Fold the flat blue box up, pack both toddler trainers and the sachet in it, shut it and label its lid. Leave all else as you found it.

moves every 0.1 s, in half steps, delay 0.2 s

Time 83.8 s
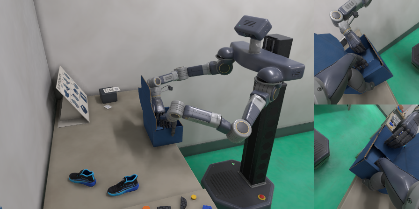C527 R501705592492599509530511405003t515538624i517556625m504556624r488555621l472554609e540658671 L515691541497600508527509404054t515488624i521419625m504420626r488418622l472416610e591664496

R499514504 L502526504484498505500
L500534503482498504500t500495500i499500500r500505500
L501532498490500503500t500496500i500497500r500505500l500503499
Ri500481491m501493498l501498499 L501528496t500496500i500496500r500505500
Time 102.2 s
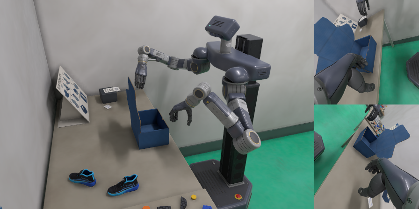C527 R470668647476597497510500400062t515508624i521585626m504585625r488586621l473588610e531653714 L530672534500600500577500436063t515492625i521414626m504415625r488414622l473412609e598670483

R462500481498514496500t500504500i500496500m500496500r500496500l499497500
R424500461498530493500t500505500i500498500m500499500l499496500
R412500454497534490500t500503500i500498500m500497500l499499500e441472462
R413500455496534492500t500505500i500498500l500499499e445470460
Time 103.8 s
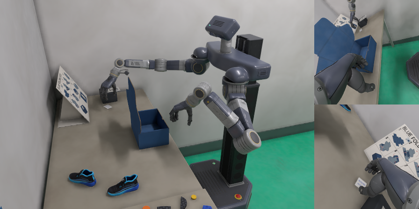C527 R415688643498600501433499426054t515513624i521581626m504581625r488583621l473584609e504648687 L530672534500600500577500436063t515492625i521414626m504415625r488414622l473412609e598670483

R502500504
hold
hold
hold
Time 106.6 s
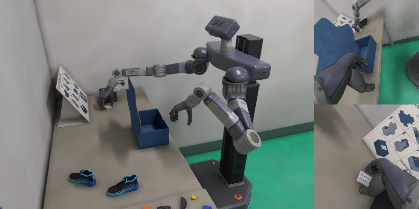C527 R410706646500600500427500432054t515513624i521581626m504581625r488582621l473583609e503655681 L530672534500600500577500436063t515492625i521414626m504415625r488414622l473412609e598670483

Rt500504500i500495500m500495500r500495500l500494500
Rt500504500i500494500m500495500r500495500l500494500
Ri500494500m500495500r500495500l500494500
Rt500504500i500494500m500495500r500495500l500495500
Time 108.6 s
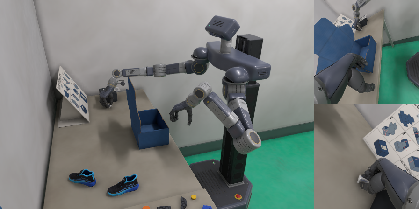C527 R410706646500600500427500432012t515525625i521550626m504553626r488555622l473553609e503655681 L530672534500600500577500436063t515492625i521414626m504415625r488414622l473412609e598670483

Rt500512498i499496498m500498498l500498500
hold
hold
hold
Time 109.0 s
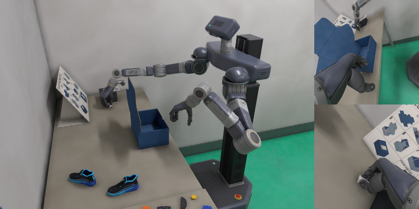C527 R410706646500600500427500432009t515526625i521549625m504551626r488549622l473550609e503655681 L530672534500600500577500436063t515492625i521414626m504415625r488414622l473412609e598670483

Ri500496499
R503492500
R503480500
R502464501t500508498m500497499e495476504
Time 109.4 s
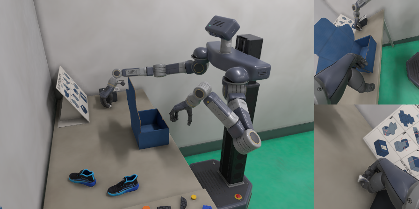C527 R410706646500600500427500432006t516529625i521549625m504551625r488548622l473549609e503655681 L530672534500600500577500436063t515492625i521414626m504415625r488414622l473412609e598670483

R502448501i499495498
R503434500
R503424500
R503438500m501497499
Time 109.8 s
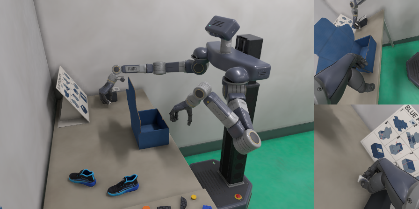C527 R410697646500600500427500432006t516529625i521548625m503551626r488548622l473549609e503651682 L530672534500600500577500436063t515492625i521414626m504415625r488414622l473412609e598670483

R503470500
hold
hold
hold
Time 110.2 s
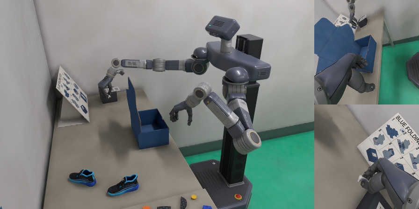C527 R410687646500600500427500432005t516529624i521548625m504551626r488548622l473549609e502646683 L530672534500600500577500436063t515492625i521414626m504415625r488414622l473412609e598670483

R525464481500488503500
R548428461502476507500
R557412456503472510500e508470526
R556414455502472507500e508468516
R554418453502472507500e502468507
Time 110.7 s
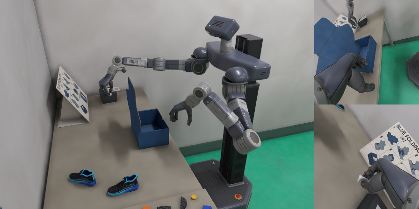C527 R415680642497600501433499426005t516529624i521548625m504550626r488548622l473549609e503644686 L530672534500600500577500436063t515492625i521414626m504415625r488414622l473412609e598670483

R554418453502470507500e500466500
R556418455502470507500e496466495
R557420456502472507500e496468492
R564426453502472507500e498470493
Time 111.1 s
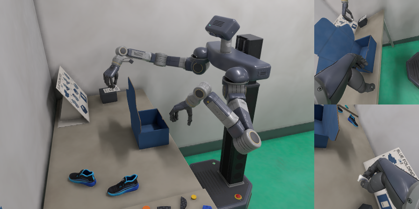C527 R425664633492600502448497414005t516529624i521548625m504550626r488548622l473549609e505637689 L530672534500600500577500436063t515492625i521414626m504415625r488414622l473412609e598670483

R572434452502470507500e501470498
R581450454502470507500
R590466456502470507500
R598482459502470507500
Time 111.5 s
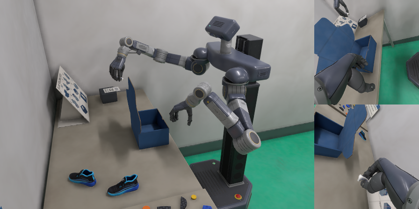C527 R440645621485599502472497404005t516529624i521548625m504550626r488548622l473549609e505630689 L530672534500600500577500436063t515492625i521414626m504415625r488414622l473412609e597670482

R599494461502472504500e505502509
R594504454500474503500
R589514448502474501500
R576526435500476497500
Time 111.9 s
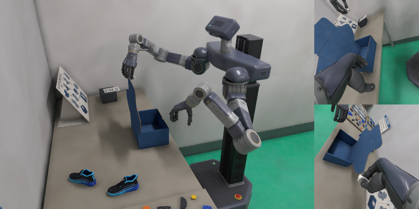C527 R460641611479598500494498400005t516529625i521548625m504550626r488548622l473549609e507630692 L530672534500600500577500436063t515492625i521414626m504415625r488414622l473412609e598670482

R560538425498480493500e479518466
R545546419496486489500e476518456
R535550416495488486500e473526446
R528552415495490486500e475530440
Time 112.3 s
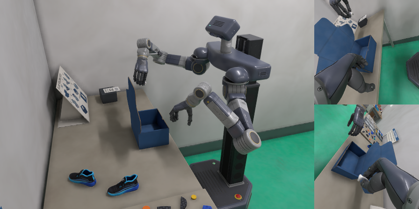C527 R477646597481598496512498401005t516529625i521548625m504550626r488548622l473549609e504633687 L530672534500600500577500436063t515492625i521414626m504415625r488414622l473412609e598670482

R522554416495490486500e478532440
R522554416495490486500e480534434
R523554414494490488500e484534432
R522552413496492489500e488532430
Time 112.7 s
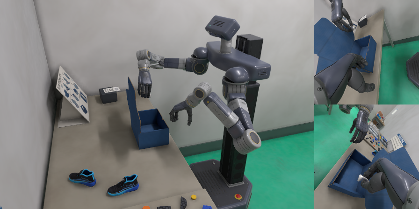C527 R483658577492599492520494402005t516529625i521548625m504550626r488548622l473549609e498639675 L530672534500600500577500436063t515492625i521414626m504415625r488414622l473412609e598670483

R519546411496492489500e492526423
R512534406e495514418
R506524408498498499500e499504416
R503522444e502506446
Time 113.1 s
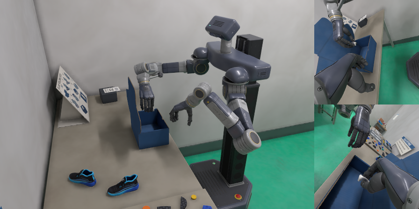C527 R488670557502599489526489404005t516529625i521548625m504550626r488548622l473549609e495645658 L530672534500600500577500436063t515492625i521414626m504415625r488414622l473412609e598670482

R502526484e503514487
R504544505e504528508
R508562509e506538512
R511570506e507540511
